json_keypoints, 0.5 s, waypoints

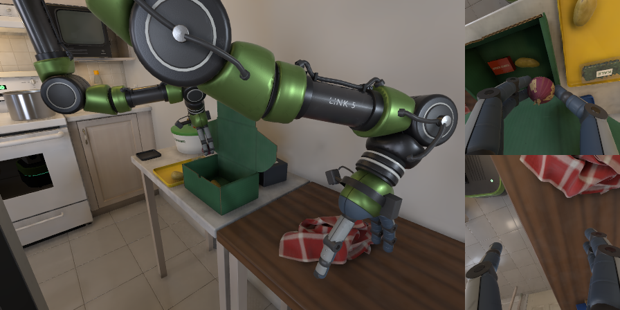R 569 -399 125, 0 0 -100, 100 0 0, 126, tips 0 -75 146, 12 74 147, -12 74 147. L 512 190 139, 18 -10 -98, 14 99 -8, 33, tips 0 25 145, 12 -25 147, -12 -26 147. Base. Camera 250 -603 436, 39 85 -36, 91 -42 -2
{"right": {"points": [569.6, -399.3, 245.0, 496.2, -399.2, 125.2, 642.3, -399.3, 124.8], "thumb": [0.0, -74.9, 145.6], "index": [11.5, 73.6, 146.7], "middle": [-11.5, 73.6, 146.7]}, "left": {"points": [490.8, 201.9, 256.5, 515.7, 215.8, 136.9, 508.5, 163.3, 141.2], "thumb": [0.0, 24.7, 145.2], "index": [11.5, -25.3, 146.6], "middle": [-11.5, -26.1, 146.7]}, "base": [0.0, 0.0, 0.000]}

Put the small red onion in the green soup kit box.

{"right": {"points": [569.1, -399.7, 244.9, 495.8, -399.5, 125.0, 641.9, -399.6, 124.7]}, "left": {"points": [523.3, 145.9, 173.7, 551.5, 156.2, 56.0, 553.8, 117.8, 59.5], "thumb": [0.0, 15.9, 142.9], "index": [11.5, -17.4, 144.7], "middle": [-11.5, -18.1, 144.7]}, "base": [-0.1, -0.1, 0.000]}
